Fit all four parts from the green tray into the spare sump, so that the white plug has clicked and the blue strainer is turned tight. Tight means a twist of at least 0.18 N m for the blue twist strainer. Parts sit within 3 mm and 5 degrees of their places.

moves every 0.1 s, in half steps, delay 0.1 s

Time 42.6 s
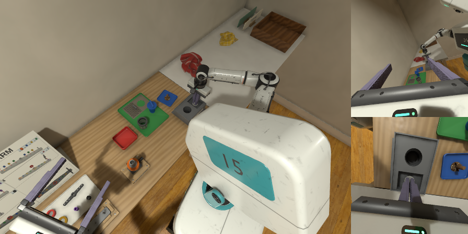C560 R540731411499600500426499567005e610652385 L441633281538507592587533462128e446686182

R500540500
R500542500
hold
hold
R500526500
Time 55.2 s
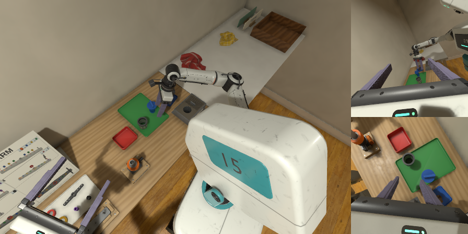C560 R478711381468594485473506596073e570665395 L441633282538507592587532462128e446686182

R414522463506482512500
R437534473501494506500
R464534487
R490530497
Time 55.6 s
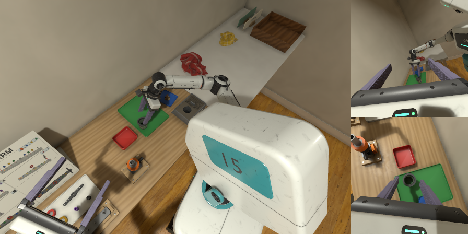C560 R460717374463591483461501592073e559669393 L441633282538507592587532462128e446686182

R500516500
hold
hold
hold
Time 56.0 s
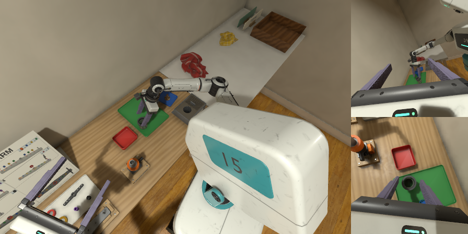C560 R460720374462591484461500592073e559670393 L441633282538507592587532462128e446686182

hold
R500512500
R500524500
R500530500
R499528502
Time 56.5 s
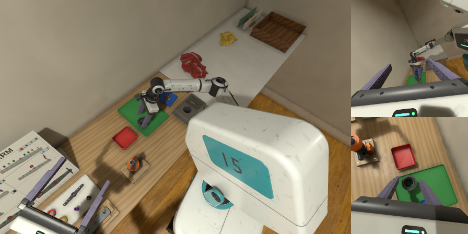C560 R460723374462591484461500592073e559671393 L441633282538507592587532462128e446686182

R500522500
R500514500
hold
hold
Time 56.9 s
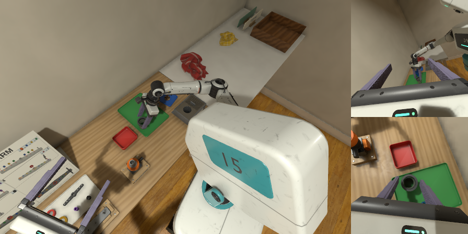C560 R460727374462591484461500592073e560672393 L441633282538507592587532462128e446686182

R500500500501500498481
hold
hold
hold
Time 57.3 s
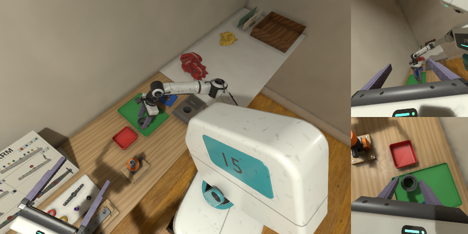C560 R460727374463592484461500592058e559672393 L441633282538507592587532462128e446686182

hold
hold
R500478500
R504452501500502500500
R519424508501514498500
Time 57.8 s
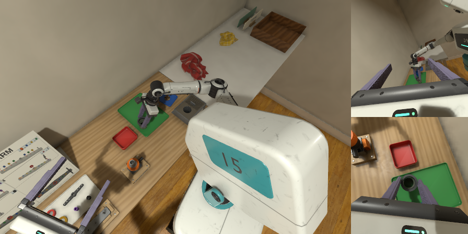C560 R460726374463591484461500592058e559672393 L441633282538507592587532462128e446686182

R540408516501530496500
R571422530501550493500
R598452541500564490500
R613478548499570489500
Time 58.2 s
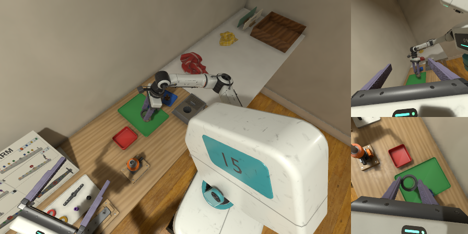C560 R472707379463593496490500599058e570663395 L441633282538507592587532462128e446686182

R618494547499570489500
R619502545497570488500
R622504545494570488500
R621506544493566489500
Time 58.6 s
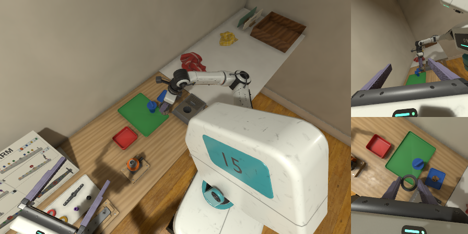C560 R498705389473595512543500591058e590658393 L441633282538507592587532462128e446686182

R616508540495556491500
R598514534497536495500
R576520526500516497500
R543526516500504497500
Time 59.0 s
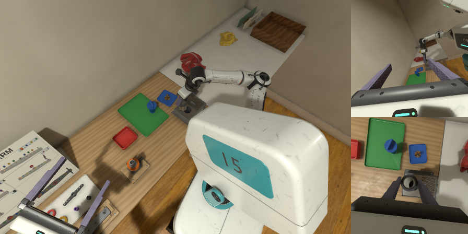C560 R521708397483597517571501570058e609653386 L441633282538507592587532462128e446686182

R515526507
R502518501
hold
hold
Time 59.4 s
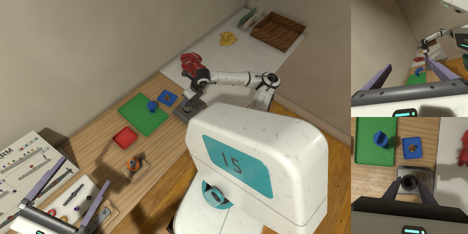C560 R525712399484597517572500570058e611652385 L441633282538507592587532462128e446686182

hold
hold
R500508500
R500514500
R499514502500500503500
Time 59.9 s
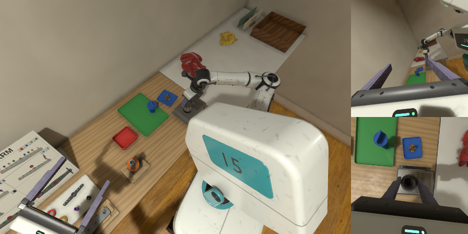C560 R525713399484597517572500570058e611652385 L441633282538507592587532462128e446686182

R498514503503500505500
R503516500510500510500
R508520493516500515500
R509526492516500515500
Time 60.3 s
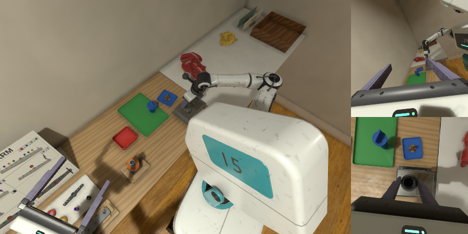C560 R525716399480596521572500570058e614651383 L441633282538507592587532462128e446686182

R505528494511500511500e525492481
R501528496
R501524498
R502520501
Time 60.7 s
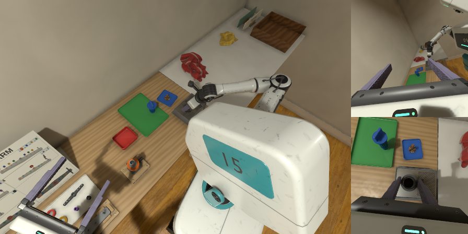C560 R526722398472591529572500570058e619649379 L441633282538507592587532462128e446686182

R500514500
hold
R500502500
hold
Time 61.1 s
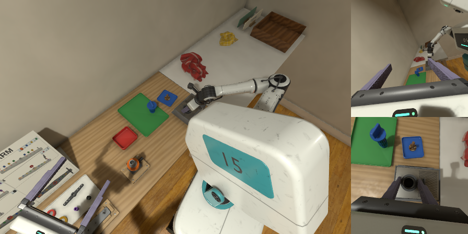C560 R526725397472592529572500570058e619649379 L441633282538507592587532462128e446686182

hold
R500500500500500500510
R500500500500500500506
hold
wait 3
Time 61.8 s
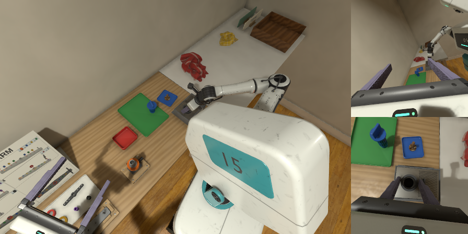C560 R526725397472592529572500570064e619649379 L441633282538507592587532462128e446686182

R500490500
R497470500
R479450504497502498500
R449438506491506495500
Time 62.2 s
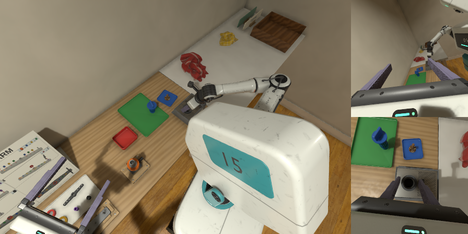C560 R524719398473592528572500569064e617649380 L441633282538507592587533462128e446686182

R419446505483512492464
R401466506478518486500
R391482506475522483500
R387494505475524483500
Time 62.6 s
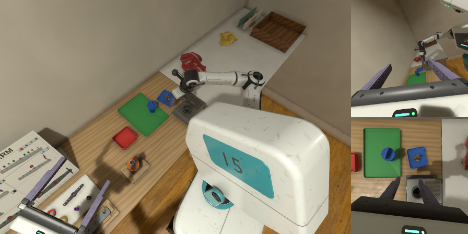C560 R504711399485598515581504559054e588659394 L441633282538507592587532462128e446686182

R387500505478522483500e338516512
R391502506481520482500
R403502507487516487500
R421508507495510493500
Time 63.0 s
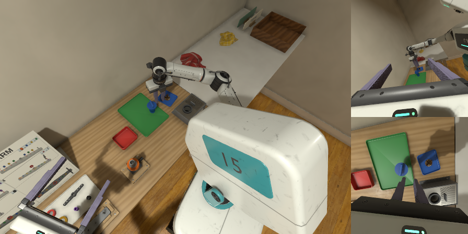C560 R480710400499600500589501546028e554661393 L441633282538507592587532462128e446686182

R448514508
R477522507
R495520506502500501500
hold
